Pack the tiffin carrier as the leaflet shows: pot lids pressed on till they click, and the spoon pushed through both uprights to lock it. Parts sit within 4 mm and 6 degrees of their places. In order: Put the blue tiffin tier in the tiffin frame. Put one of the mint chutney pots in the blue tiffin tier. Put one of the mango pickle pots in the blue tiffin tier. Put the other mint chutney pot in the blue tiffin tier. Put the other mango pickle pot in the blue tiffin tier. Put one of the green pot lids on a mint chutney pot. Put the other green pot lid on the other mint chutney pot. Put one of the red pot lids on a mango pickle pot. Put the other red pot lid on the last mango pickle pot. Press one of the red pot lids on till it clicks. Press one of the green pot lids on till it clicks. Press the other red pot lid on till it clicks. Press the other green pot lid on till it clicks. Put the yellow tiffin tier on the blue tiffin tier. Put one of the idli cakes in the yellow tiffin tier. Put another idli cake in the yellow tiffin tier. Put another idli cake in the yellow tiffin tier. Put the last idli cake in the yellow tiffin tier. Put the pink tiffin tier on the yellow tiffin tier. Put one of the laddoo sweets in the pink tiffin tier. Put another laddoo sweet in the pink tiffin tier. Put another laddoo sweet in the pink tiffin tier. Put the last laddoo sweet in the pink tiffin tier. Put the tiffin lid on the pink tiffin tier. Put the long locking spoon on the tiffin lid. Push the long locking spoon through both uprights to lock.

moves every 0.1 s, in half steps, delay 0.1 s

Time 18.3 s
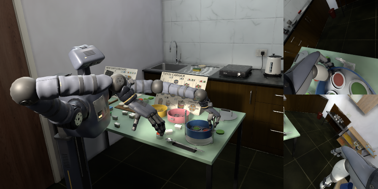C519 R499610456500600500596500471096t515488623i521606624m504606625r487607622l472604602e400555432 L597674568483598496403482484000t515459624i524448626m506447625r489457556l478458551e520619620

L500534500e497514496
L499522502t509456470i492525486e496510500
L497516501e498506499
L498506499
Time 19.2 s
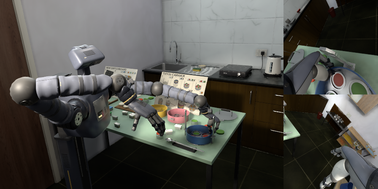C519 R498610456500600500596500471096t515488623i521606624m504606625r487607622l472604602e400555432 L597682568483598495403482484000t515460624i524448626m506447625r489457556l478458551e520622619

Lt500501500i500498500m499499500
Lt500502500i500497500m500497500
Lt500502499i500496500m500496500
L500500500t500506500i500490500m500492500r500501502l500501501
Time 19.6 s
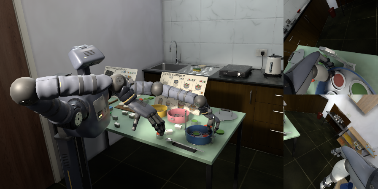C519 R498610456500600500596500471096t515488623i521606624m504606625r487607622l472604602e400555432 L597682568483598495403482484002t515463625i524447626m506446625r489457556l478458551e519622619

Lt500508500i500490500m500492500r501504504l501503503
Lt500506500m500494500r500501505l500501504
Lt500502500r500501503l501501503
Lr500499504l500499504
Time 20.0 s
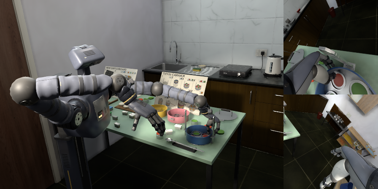C519 R498610456500600500596500471096t515488623i521606624m504606625r487607622l472604602e400555432 L597682568483598495403482484019t515470624i524436626m506437625r490459559l478460554e520622619

L500488500l501501504
L500466500r500499503l501501504
L497440505r500500502
L495422511501500498500
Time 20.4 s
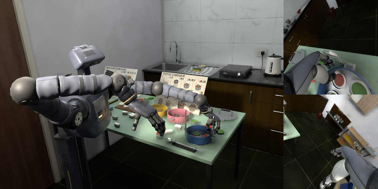C519 R499610456500600500596500471096t515488623i521606624m504606625r487607622l472604602e400555432 L597679568483598495403482484020t515470624i524435626m506436625r490458564l479461559e520621620

L488434534500500496500r500501501
L477468564501500494500r500501501
L468498589502500492500e466492597
L465512594502500490500
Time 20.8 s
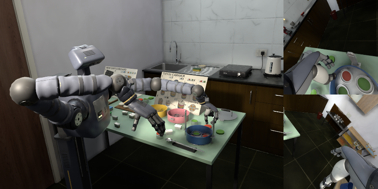C519 R498610456500600500596500471096t515488623i521606624m504606625r487607622l472604602e400555432 L594667575486599496402486484020t515470624i524435626m506436625r490459565l479461560e518616629

L465512594502500490500
L464514591504502491500
L466512588504502491500
L467512584502500492500
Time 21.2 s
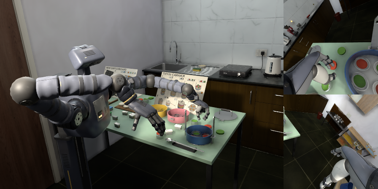C519 R498610456500600500596500472096t515488623i521606624m504606625r487607622l472604602e400555432 L587669596494600498401494484020t515470624i524435626m506436625r490460566l479461560e507616650

L473510573502500492500
L479508554
L487506532501500498500
hold
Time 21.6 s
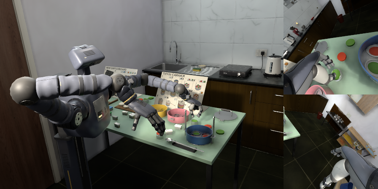C519 R498610456500600500596500471096t515488623i521606624m504606625r487607622l472604602e400555432 L581671611500600500401500484020t515470624i524435626m506436625r490460566l479461560e497616662

hold
hold
hold
Lt500501500i499498500
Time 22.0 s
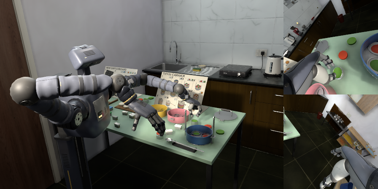C519 R498610456500600500596500471096t515488623i521606624m504606625r487607622l472604602e400555432 L581672613500600500401500484020t515470624i524435626m506436625r490460566l479461560e496616663

Lt500510502i499488502m500506496
Lt499525502i497474502m499518477
Lt500534499i494467498m500520461
Lt500530497i493473496m500511460
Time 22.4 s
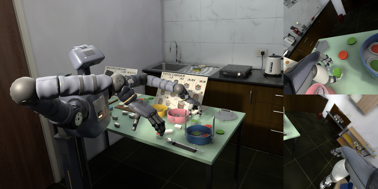C519 R498610456500600500596500471096t515488623i521606624m504606625r487607622l472604602e400555432 L581672613500600500401500484040t514488627i522415628m505451608r490460566l479461560e496616663

Li495485496m501503478
Lm501501492
Lm500499496
Li499500500
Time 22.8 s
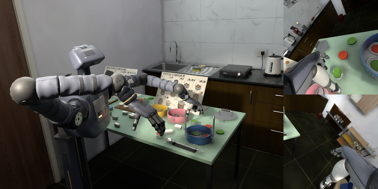C519 R498610456500600500596500471096t515488623i521606624m504606625r487607622l472604602e400555432 L581672613500600500401500484070t515511623i516394624m506458577r490460566l479461560e496616663

Lt500495501i499506501m500499498
L499510502t500485501i499517502
L499522502t501485501i500517501
L500520500t500488500i500512500
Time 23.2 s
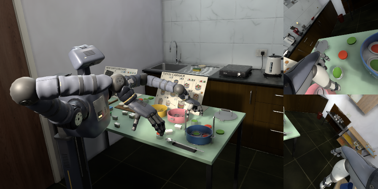C519 R498610456500600500596500471096t515488623i521606624m504606625r487607622l472604602e400555432 L581673613500600500401500484054t515501625i515407625m506456575r490460566l479461560e496616663

Lt500496500
L500500500501500498500t500497500i500503500
Lt500498500i500501500
Lt500498500
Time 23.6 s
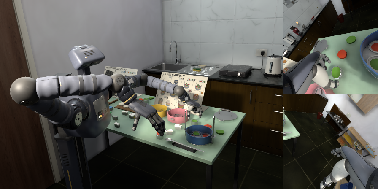C519 R498610456500600500596500471096t515488623i521606624m504606625r487607622l472604602e400555432 L581675613500600500401500484042t515493624i515415625m506457575r490460566l479461560e496617663

hold
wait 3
L500520500
L500540500t500497500i500505500
L500546500t500496500i500506500
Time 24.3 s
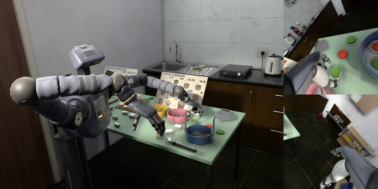C519 R498610456500600500596500471096t515488623i521606624m504606625r487607622l472604602e400555432 L581676613500600500401500484041t515492624i515415625m506457575r490460566l479461560e496618663

L501540503t500496500i500506500
L500524500t500496500i500505500e504498497
Lt500497500i500505500e503492499
Lt500497500i500504500
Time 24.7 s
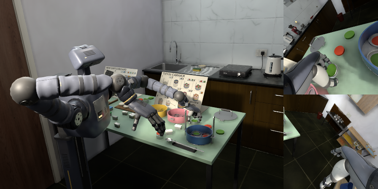C519 R499610456500600500596500471096t515488623i521606624m504606625r487607622l472604602e400555432 L581685613500600500401500484033t515488624i515422625m506457575r490460566l479461560e496620662

Lt500496500i500504500
Lt500495500i500504500
hold
Lt501488498i502512498m500500497r500500498l500499498
Lt501480496i502520495r500500497l501500497
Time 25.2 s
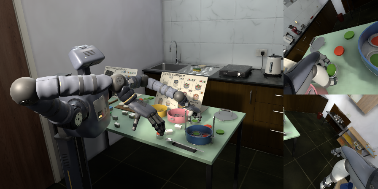C519 R498610456500600500596500471096t515488623i521606624m504606625r487607622l472604602e400555432 L581685613500600500401500484029t515485625i515426625m506457574r490460566l479461560e497619662

Lt501479496i502521495m500500497r500500497l501500497
Lt502478495i503523494m500500497r500500497l501500497
L500496500m500500497r500500497
L500476500m500500497r500500497l500500498
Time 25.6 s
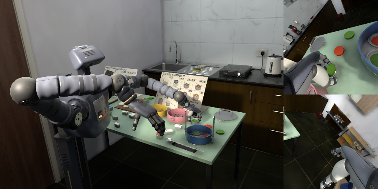C519 R498610456500600500596500471096t515488623i521606624m504606625r487607622l472604602e400555432 L581685613500600500401500484027t515483624i515427625m506457570r490460562l479461556e497619662

L501452498i502522494m500500497r500500497l500500498
L500430487
L498420471m500500497r500499498l500499498
L496428443499502502500
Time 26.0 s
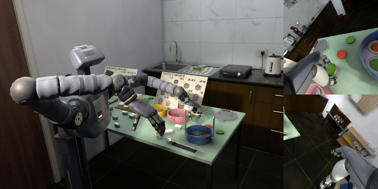C519 R498610456500600500596500471096t515488623i521606624m504606625r487607622l472604602e400555432 L581674611501600500401501484027t515483624i515427625m506456566r490460558l479461553e496617662

L497446421
L497464408500502500500m500499498r499499499l500499499
L496478403500502500500
L495490401500502500500e546494440
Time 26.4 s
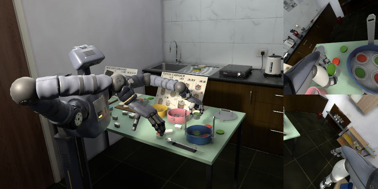C519 R499610456500600500596500471096t515488623i521606624m504606625r487607622l472604602e400555432 L580663594500600500401500486027t515483624i515427625m506456564r490458557l478459552e503615656

L495498401500502500500m500499499r500499499l500499499e543498436
L495506401500502500500e541504431
L496514403500502500500
L497518408500502500500
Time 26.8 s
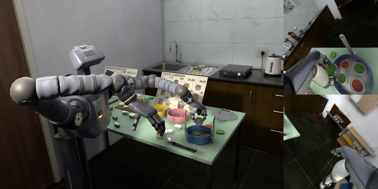C519 R498610456500600500596500471096t515488623i521606624m504606625r487607622l472604602e400555432 L579664570500600500401500487027t515483624i515427625m506455562r490458556l478458551e514616638

L495520416500502500500
L495516436
L498510457
L499504478
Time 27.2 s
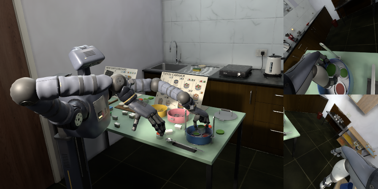C519 R499610456500600500596500471096t515488623i521606624m504606625r487607622l472604602e400555432 L578667557500600500401500488027t515483624i515427625m506455562r490458556l478458551e518618628

hold
hold
L500498500500502500500
L500498500
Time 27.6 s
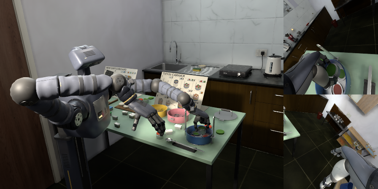C519 R498610456500600500596500471096t515488623i521606624m504606625r487607622l472604602e400555432 L578667555500600500401500488027t515483624i515427625m506455562r490457556l478458551e519618626

hold
hold
L500526500
L500552500
L498560499e497520496
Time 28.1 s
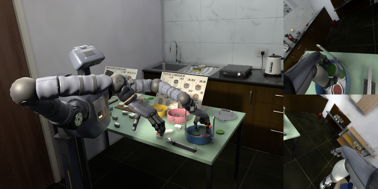C519 R498610456500600500596500471096t515488623i521606624m504606625r487607622l472604602e400555432 L578669555500600500401500489027t515483624i515427625m506455562r490457556l478458551e518619626

L500548500
L500536500
L500526500
L500512500
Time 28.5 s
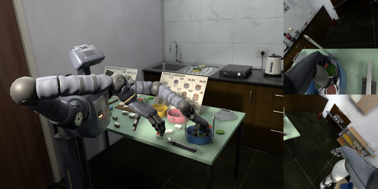C519 R498610456500600500596500471096t515488623i521606624m504606625r487607622l472604602e400555432 L578680555500600500401500489027t515483624i515427625m506455562r490457556l478458551e518624625

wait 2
Lt501483497i502517496
Lt500494499i500506499
Lt500501500i500499500
Lt500502500i500498500
Lt500503500i500497500
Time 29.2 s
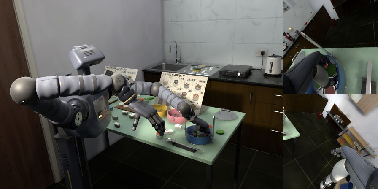C519 R498610456500600500596500471096t515488623i521606624m504606625r487607622l472604602e400555432 L578682555500600500401500489030t515485624i515426625m506455562r490457556l478458551e518624625

hold
hold
Lt500499500i500498500m500501505r500500503l500502504
L500496500m500502507r500501504l500501503
L500474500m500502507r500502507l501502505
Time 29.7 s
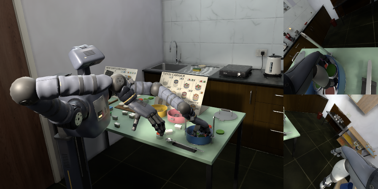C519 R498610456500600500596500471096t515488623i521606624m504606625r487607622l472604602e400555432 L578682555500600500401500489033t515487624i515423625m506455564r490458557l478459552e518624625

L497450501500502500500t500503500i500495500m500500506r500501504l501500503
L481444507500512500500t500506500i500493500m500500505r500499503l500500503
L465452513500522500500t500505500r500500502l500500502
L454464518500532500500r500501503
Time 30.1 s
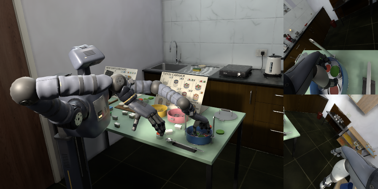C519 R499610456500600500596500471096t515488623i521606624m504606625r487607622l472604602e400555432 L577674555500600500400500493037t515489624i515417625m506457573r490459563l478460557e518621627

L450478521500536500500l500500501e477480564
L449486520500538500500l500500501
L448484518500538500500
L445486519499538502500
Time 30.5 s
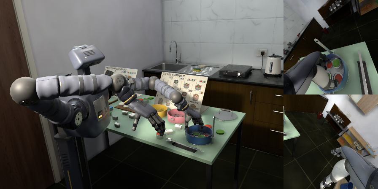C519 R498610456500600500596500471096t515488623i521606624m504606625r487607622l472604602e400555432 L567668559501600500402501518041t515492624i515415625m506457574r490460566l478460558e513617640

L447488519499538502500
L449490520499538502500l501501501
L449490520500538500500
L447494519500538500500
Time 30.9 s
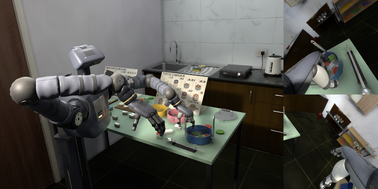C519 R498610456500600500596500471096t515488623i521606624m504606625r487607622l472604602e400555432 L555665563500600500411500545041t515492624i515415625m506457574r490460566l478461559e506616651

L447496519500538500500
L449498520499536502500
L450502518499536502500
L448504518500538500500
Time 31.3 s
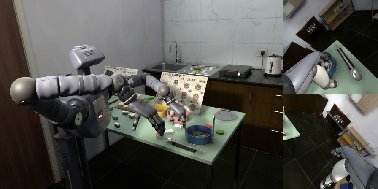C519 R498610456500600500596500471096t515488623i521606624m504606625r487607622l472604602e400555432 L544664567501600500426501568041t515492624i515415625m506457574r490460566l479461560e499615660

L447506519502538501500
L447508519501538503500
L449510520499538502500
L449512520500538500500
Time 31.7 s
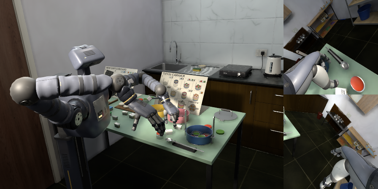C519 R498610456500600500596500471096t515488623i521606624m504606625r487607622l472604602e400555432 L532665571500600500448500586041t515492624i515415625m506457574r490460566l479461560e492614667

L449512520500538500500
L448516518500536500500
L455522516500534500500
L471532511500522500500
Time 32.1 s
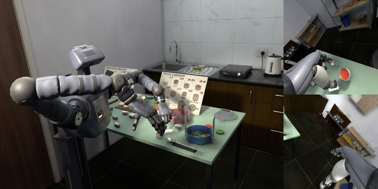C519 R498610456500600500596500471096t515488623i521606624m504606625r487607622l472604602e400555432 L521668576501600500474500596041t515492624i515415625m506457574r490460566l479461560e485614672

L487538505499510502500
L495528502
L500510500500502500500e504498497
Le503494499
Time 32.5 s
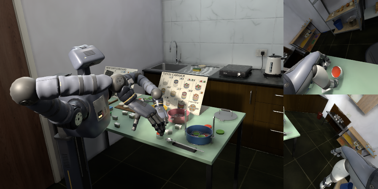C519 R498610456500600500596500471096t515488623i521606624m504606625r487607622l472604602e400555432 L517675577500600499484501599041t515492624i515415625m506457574r490460566l479461560e483615673

hold
hold
hold
hold
L498522499
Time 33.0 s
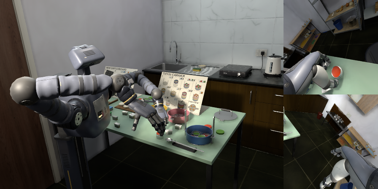C519 R498610456500600500596500471096t515488623i521606624m504606625r487607622l472604602e400555432 L517675577500600499485501599041t515492624i515415625m506457574r490460566l479461560e483614673

L498540499t500495500i500505500
L500546500i500506500
L500538500t500495500
L500522500t500496500i500505500
